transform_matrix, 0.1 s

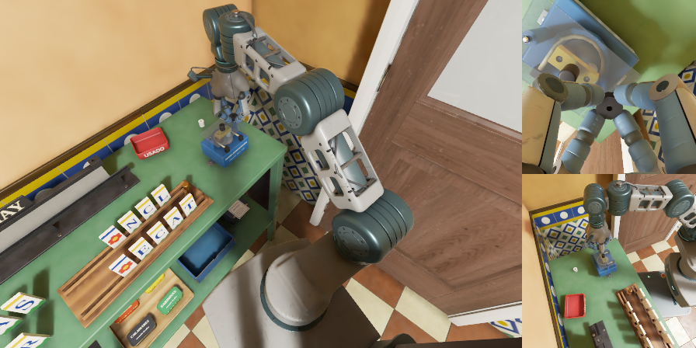R 556 -114 121, 0 0 -100, 24 -97 0, 21, tips 0 -20 156, 20 0 157, 0 20 156, -19 0 157. Base. Camera 3 125 636, 50 -31 -81, -52 -85 0
matrix: 0.970 0.242 -0.002 0.556 0.242 -0.970 -0.001 -0.114 -0.002 0.001 -1.000 0.121; gripper: 0.021; thumb: 0.000 -0.020 0.156; index: 0.020 0.000 0.157; middle: 0.000 0.020 0.156; ring: -0.019 0.000 0.157
base: 0.000 0.000 0.000

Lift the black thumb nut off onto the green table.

matrix: 0.737 0.676 0.000 0.556 0.676 -0.737 -0.002 -0.113 -0.002 0.001 -1.000 0.123; gripper: 0.006; thumb: 0.000 -0.003 0.146; index: -0.009 0.000 0.139; middle: 0.000 -0.006 0.140; ring: 0.009 0.000 0.139
